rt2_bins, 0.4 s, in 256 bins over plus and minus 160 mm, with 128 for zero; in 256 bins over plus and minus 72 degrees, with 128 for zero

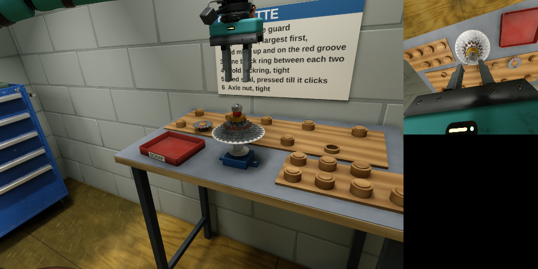R 751 -7 241, 0 -1 -100, -59 80 0, 35. Base. Camera 473 -503 351, 30 86 -41, 93 -37 -10

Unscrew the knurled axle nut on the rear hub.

0 128 130 122 128 128 129 173 128 128 128
